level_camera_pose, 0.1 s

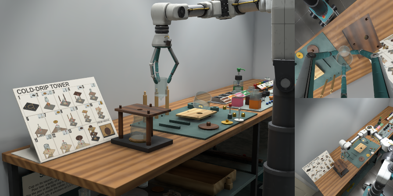R 60 259 1759, -1 100 0, -98 -1 20, 49, tips 0 -29 199, 27 16 199, -28 17 199. Base. Camera 518, 0 19 98, 100 0 0
R515565690499600500402499520049t500500500i500500500m500500500 B500500500

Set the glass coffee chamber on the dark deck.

R506562680499600500402499520035t500518495i477487492m525485492
